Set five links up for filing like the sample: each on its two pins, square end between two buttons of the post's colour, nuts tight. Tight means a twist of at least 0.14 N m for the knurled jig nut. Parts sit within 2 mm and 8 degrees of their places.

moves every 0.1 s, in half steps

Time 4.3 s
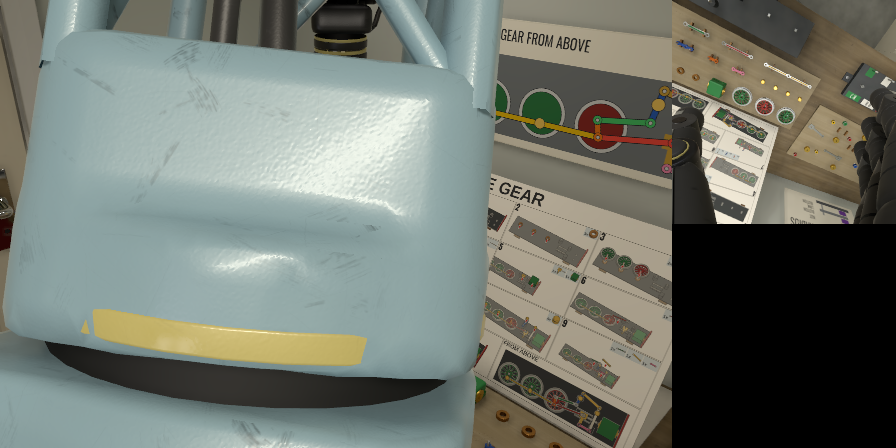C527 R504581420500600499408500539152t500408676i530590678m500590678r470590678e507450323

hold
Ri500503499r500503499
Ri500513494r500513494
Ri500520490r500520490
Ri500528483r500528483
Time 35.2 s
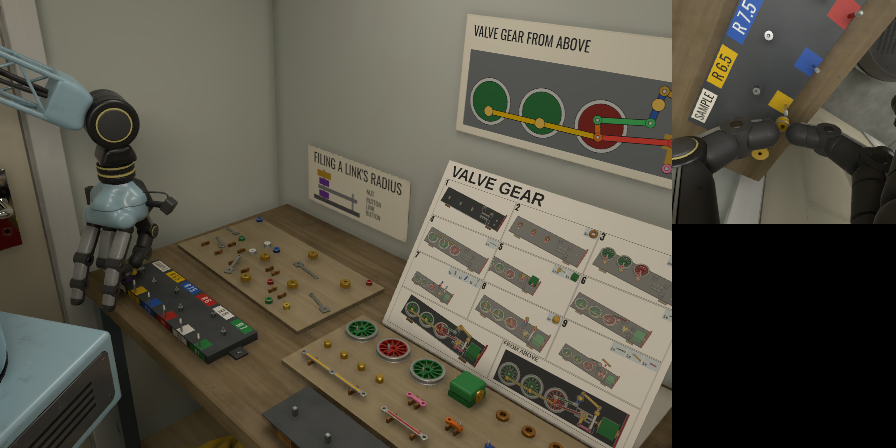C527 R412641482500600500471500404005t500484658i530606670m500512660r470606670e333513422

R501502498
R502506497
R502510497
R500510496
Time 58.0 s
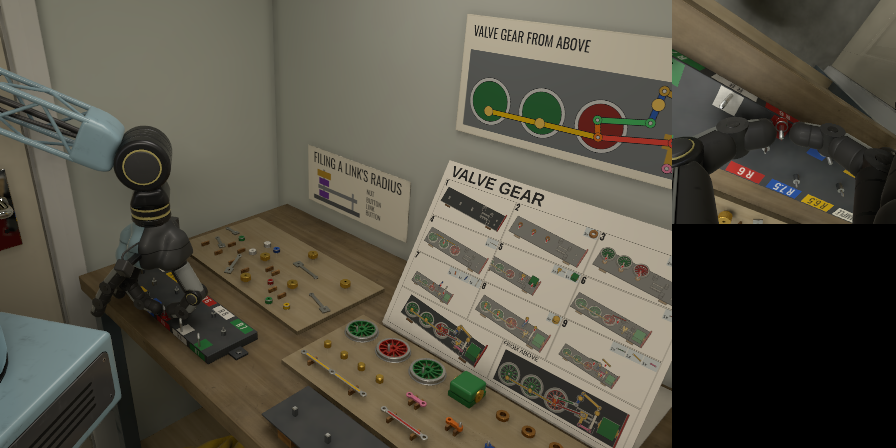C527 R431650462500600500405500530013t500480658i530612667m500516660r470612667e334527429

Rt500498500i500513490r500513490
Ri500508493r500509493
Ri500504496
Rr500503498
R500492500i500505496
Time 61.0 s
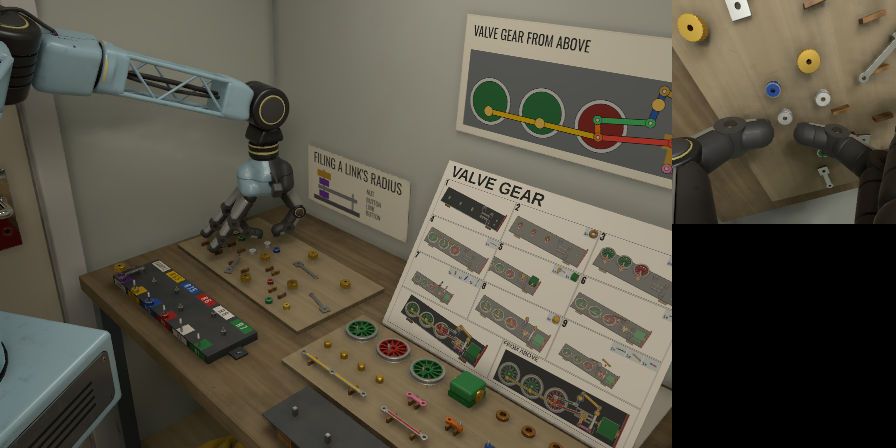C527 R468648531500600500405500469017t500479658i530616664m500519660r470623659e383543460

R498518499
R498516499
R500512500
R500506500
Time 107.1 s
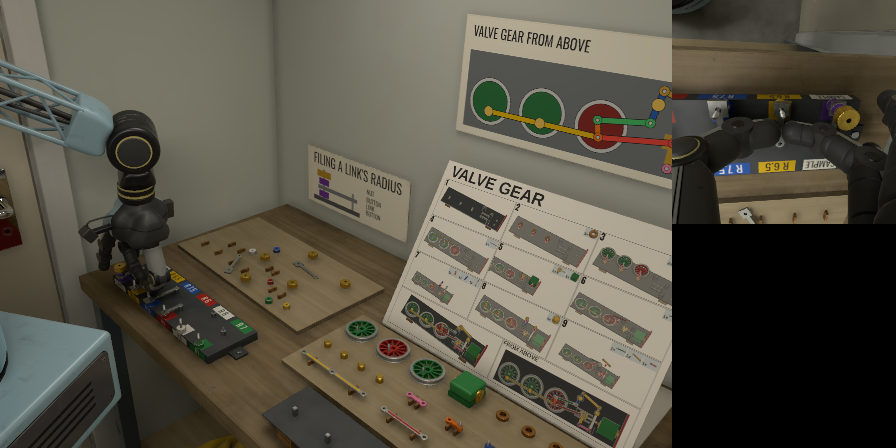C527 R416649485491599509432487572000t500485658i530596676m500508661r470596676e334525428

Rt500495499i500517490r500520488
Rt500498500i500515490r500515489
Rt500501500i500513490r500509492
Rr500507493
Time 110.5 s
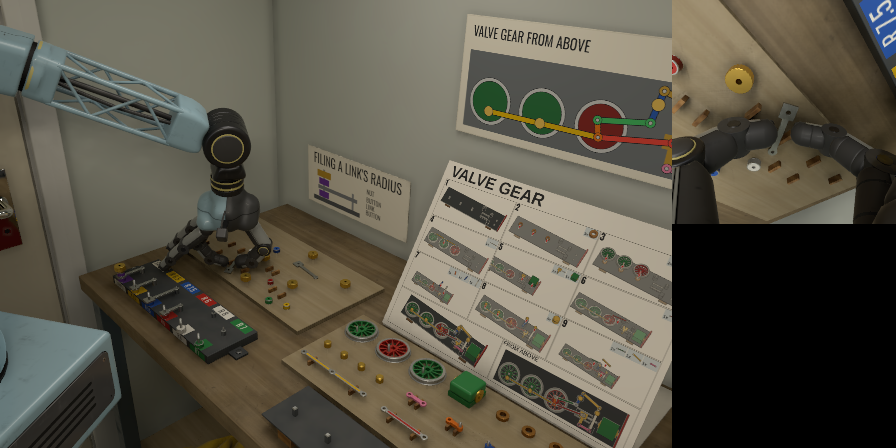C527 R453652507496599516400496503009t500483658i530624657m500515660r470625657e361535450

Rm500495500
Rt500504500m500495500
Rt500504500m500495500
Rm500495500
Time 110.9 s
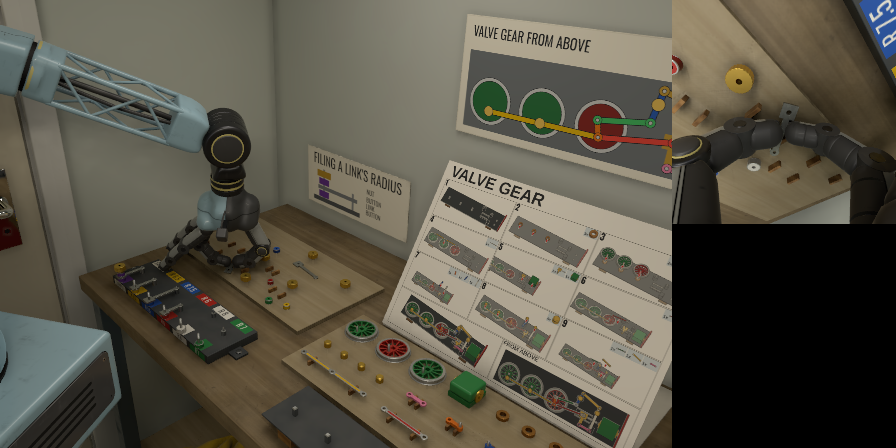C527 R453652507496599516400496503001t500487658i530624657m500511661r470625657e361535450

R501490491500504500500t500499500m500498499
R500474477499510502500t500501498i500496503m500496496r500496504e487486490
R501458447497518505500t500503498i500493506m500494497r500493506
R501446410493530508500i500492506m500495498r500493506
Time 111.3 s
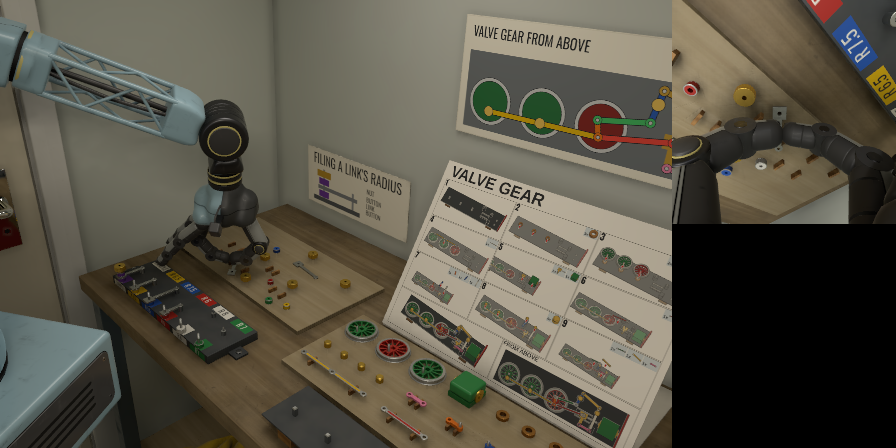C527 R453646499495599515401493513000t500488657i530620661m500507659r470620661e359531449

R502450381492542509500i500492506r500492506e481444473
R500464364491548511500i500492506r500492506e486452476
R499482358493550512500i500492505r500492506e492460482
R502492358493552512500i500492505r500492505e506466490
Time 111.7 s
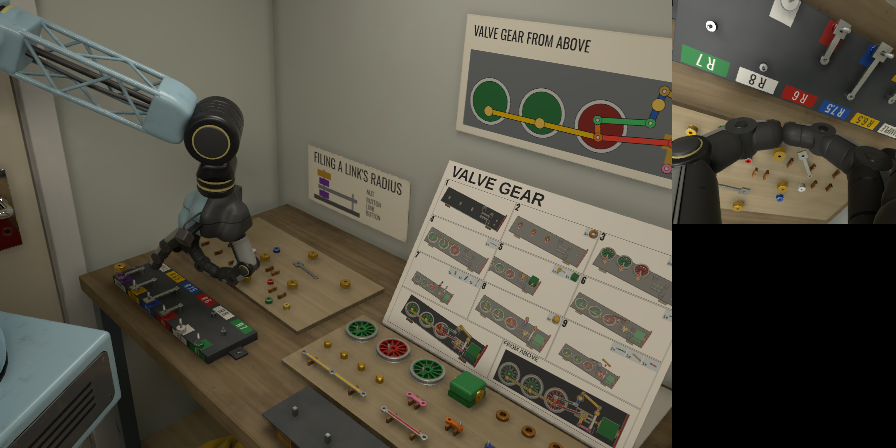C527 R453639470492599513412487546000t500488657i530610668m500507659r470611668e356520443

R502500365493548512500i500492505e515472497
R501504378495544513500t500501499m500498499r500498501e523480504
R501510406496534511500i500500501r500499500e524492510
R501516438496522507500i500503498r500501499
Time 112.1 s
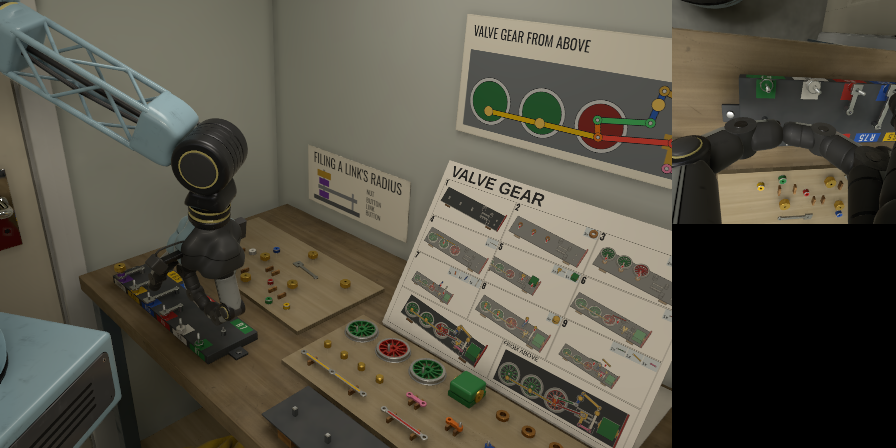C527 R453640447488598514431482570000t500487657i530606671m500507659r470606670e360516444

R500520468498512503500t500502500i500504497r500502499
R500516488t500501499i500503498m500499499r500503498
R502508497i500503498
Rt500501499i500502499r500502499
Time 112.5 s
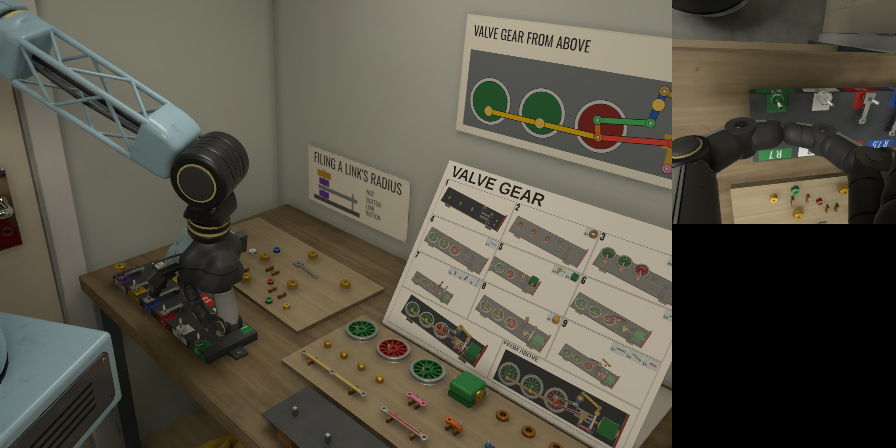C527 R453643444488598514433481572000t500487657i530609669m500508659r470609669e362517445

hold
Rt500501500
hold
R499500509498496499500i500502499m500499500r500501499
R499500525499490497500t500498500i500507495m500503500r500506495
R500500556500478496500t500495500i500512491m500507500r500512491e485512498
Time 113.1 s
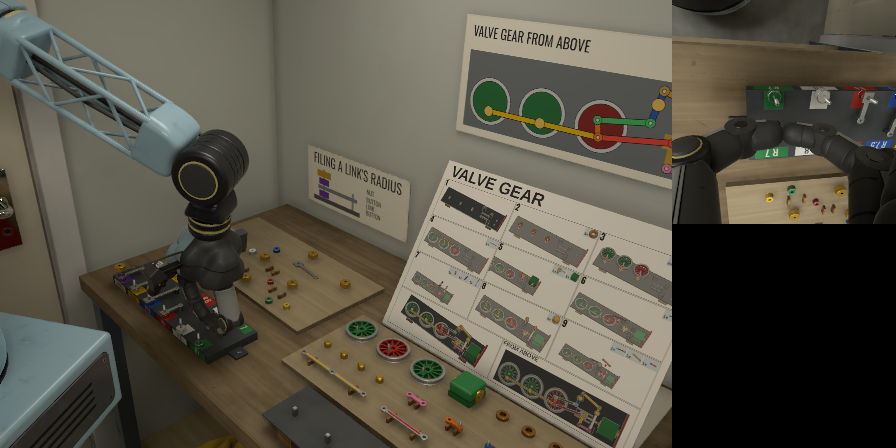C527 R453643447488598513431482570000t500487657i530612667m500509660r470612667e361517445

R503500590502464492500t500494500i500512490m500508500r500513490e482520499
R502500619502452489500m500506501e484524500
R503500634504444489500e488530505
R502500640507442488500e495530509
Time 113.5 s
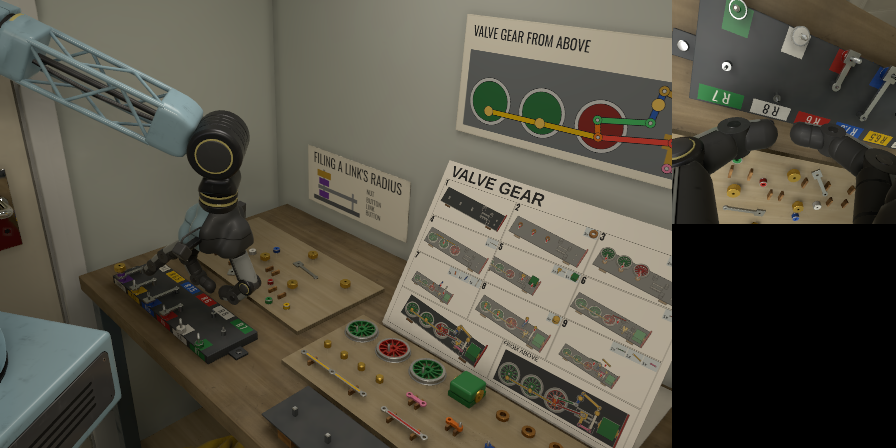C527 R454643470491599510411487543011t500482657i530624657m500516660r470624657e358523445

R504500641509442489500e502530513
R502502633509446489500
R502504619509452492500
R502510592510464494500
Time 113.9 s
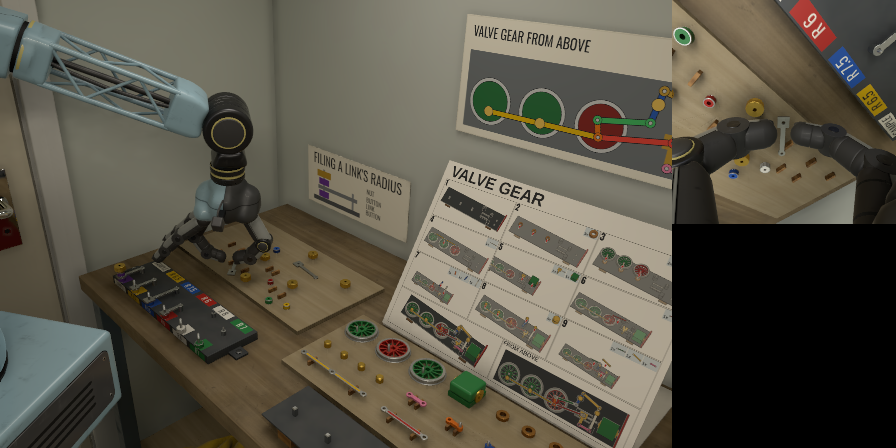C527 R454644496494599511401493508011t500481657i530624657m500516660r470625657e361529449

R503516559506476497500
R501518531505486499500e507522508
R503516511e500518504
R502510501e499508502
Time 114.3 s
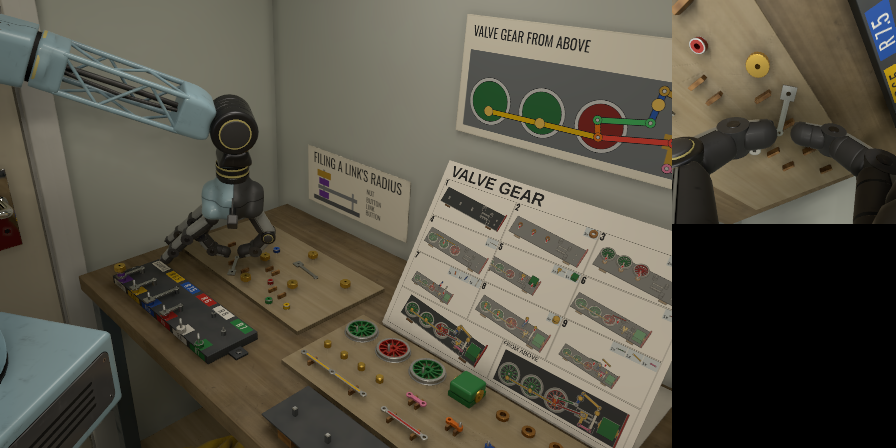C527 R454647507494599514401495491011t500481657i530624657m500516660r470625657e363533451

Re500498500
hold
hold
R501508498
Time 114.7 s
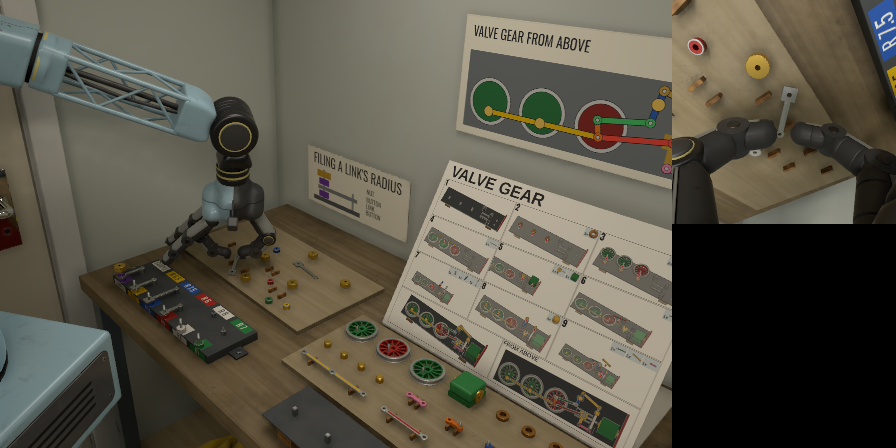C527 R454648507494599515400495492011t500481657i530624657m500516660r470625657e363533451

R501516498
R501520498
R498518499
R500514500
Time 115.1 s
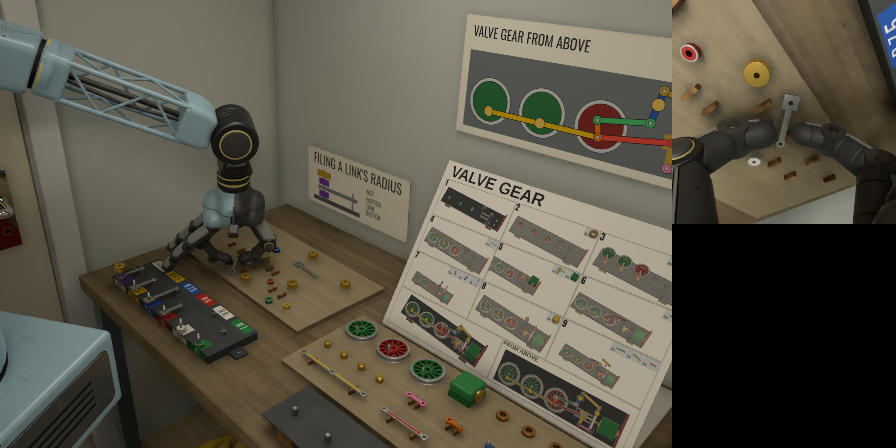C527 R454651507494599515400495492011t500481657i530624657m500516660r470625657e364535452

R500508500
R500504500
hold
hold
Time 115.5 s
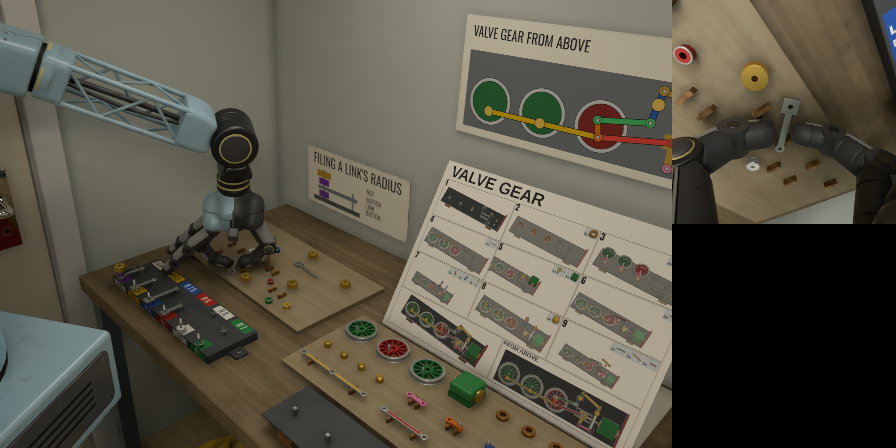C527 R454653507494599515400495492011t500481657i530624657m500516660r470625657e364536452

hold
Rt500504501m500496500
Rt500505501m500495500
Rt500505500m500495500
Rt500505500m500495500
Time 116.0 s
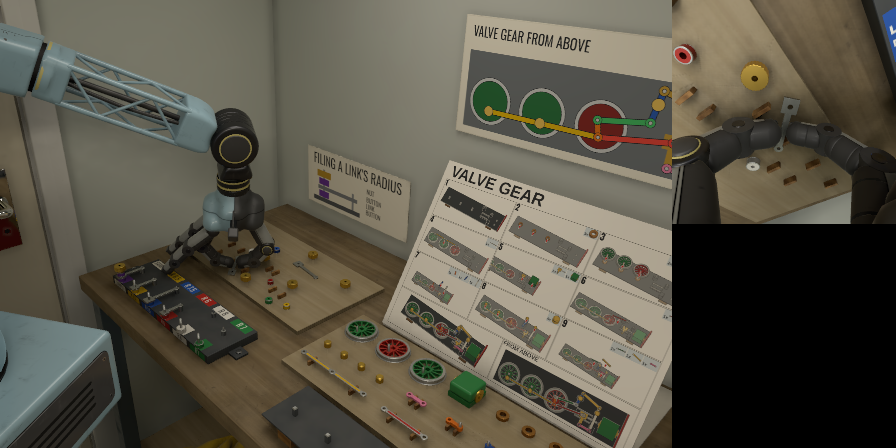C527 R454653507494599515400495492003t500485658i530624657m500512660r470625657e364536452

Rt500504500m500495500
Rt500499500m500499500
Rt500500498i500498502m500496497r500499501
Rt500501498i500495504m500495496r500494505
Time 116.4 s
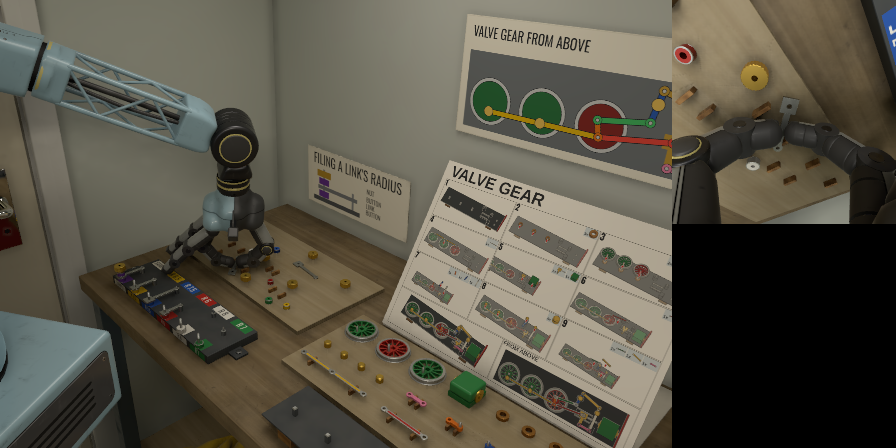C527 R454652507494599515400495492000t500486658i530623658m500510660r470624658e364536452

Ri500493506r500491507
Rt500503499i500492506m500496498r500492507
R501498498i500492506r500492506
R503496499i500492506m500496499r500492506
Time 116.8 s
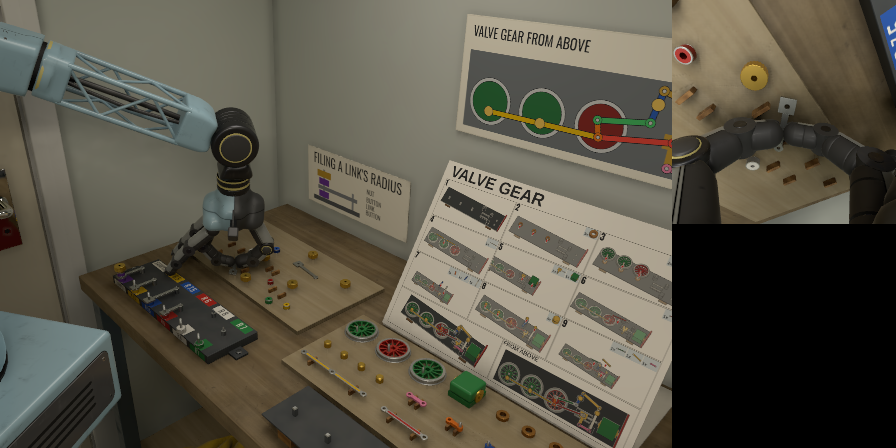C527 R454652507493599515400494492000t500487657i530618662m500509659r470614666e364535452

R502492501i500492506
R500488500i500492505r500495503
R500482500i500492505m500496498
R500480500i500493505r500497502
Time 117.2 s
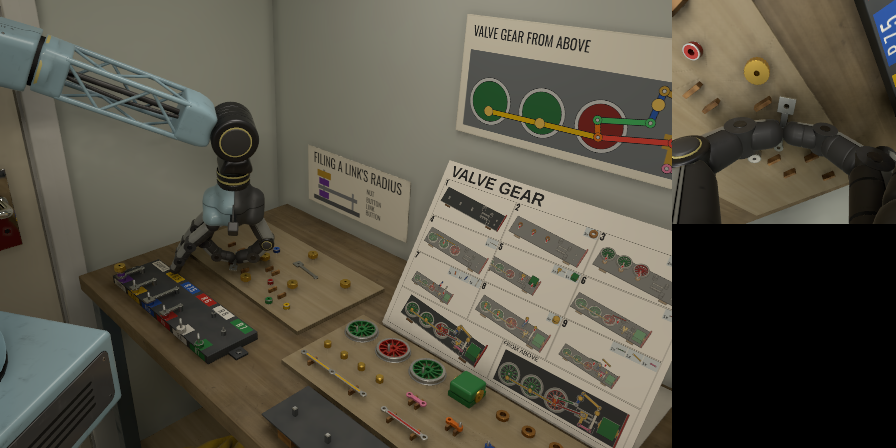C527 R454649507494599515400495492000t500487658i530609668m500509660r470607670e364534451

R500482500i500495503r500496502
Ri500494504
Ri500494504
Ri500495503r500497501
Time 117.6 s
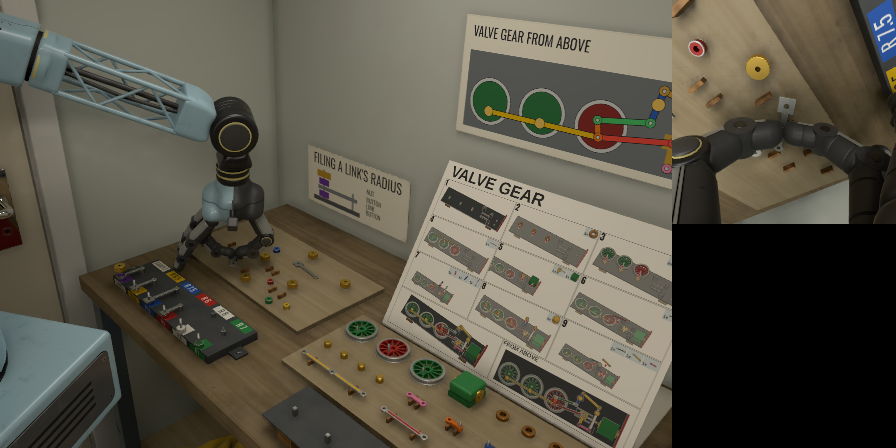C527 R454647507494599515400495492000t500487658i530603672m500509660r470603672e363532451

hold
R501492491498504499500
R501478475497510501500
R499466446496520502500e480476483
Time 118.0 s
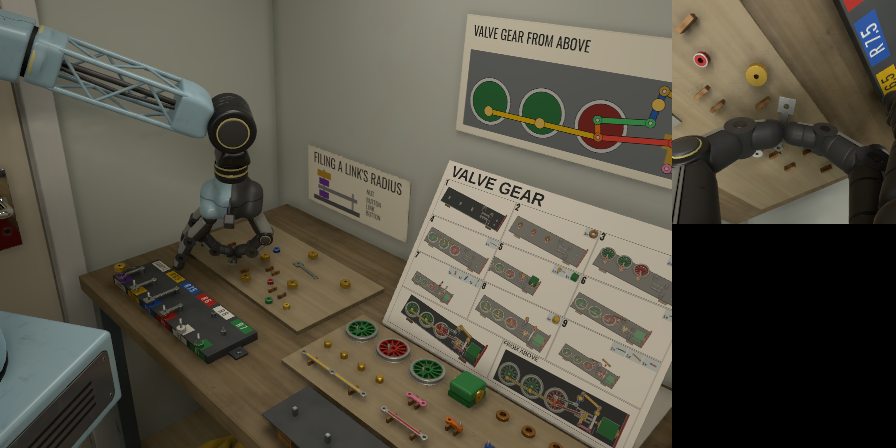C527 R454644503494599514400494497000t500487658i530600674m500509660r470601673e363531450

R500462412494532503500r500499501e472468477
R500470384491540504500e471464474
R500482368490546506500e475468476
R500494361489550507500e485476482
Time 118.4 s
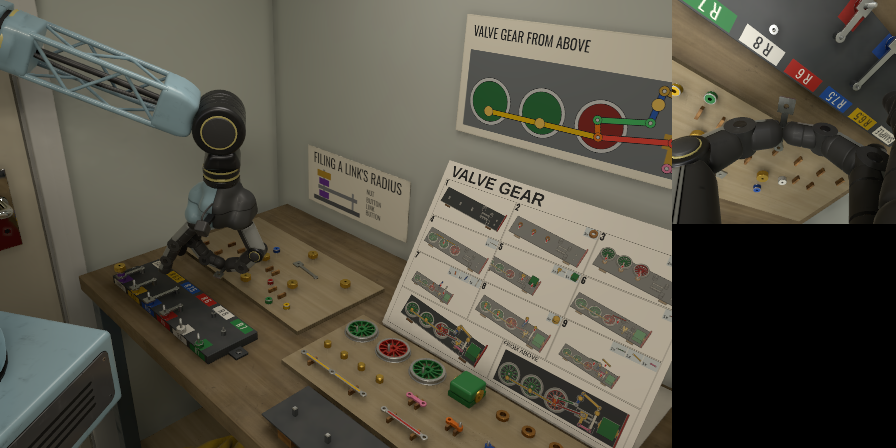C527 R454639478494599511404492528000t500487658i530600674m500509660r470600674e357524445

R500498361488550509500e497478489
R500502368490546510500e505480496
R499504382491542508500e507486500
R499510407492534507500e511496504
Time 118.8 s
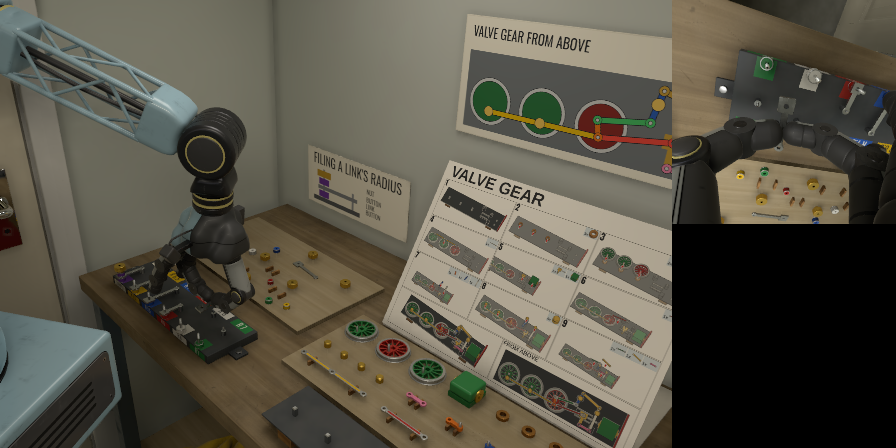C527 R454639454491599508417488555000t500487658i530600674m500509660r470600674e357519443

R501516438495522504500e511506509
R503520467496512502500
R501516487
R499508497
